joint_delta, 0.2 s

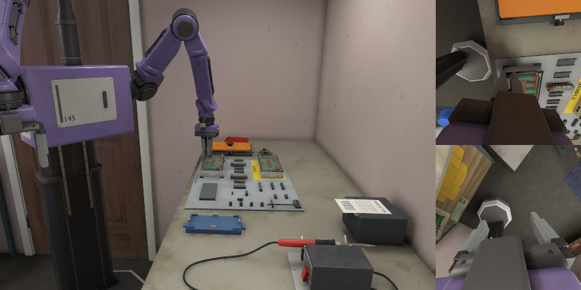R joints 169 -16 -13 122 40 -63 -8, 415 -280 229, 0 0 -100, 0 -100 0, 94. L joints 143 11 -54 140 77 -28 4, 203 467 51, 0 0 -100, 90 43 0, 12. Torso joints 750. Base. Camera 1125 -410 439, -67 69 -27, 72 70 -1

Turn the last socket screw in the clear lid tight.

L477485498499537471819500 B500500500
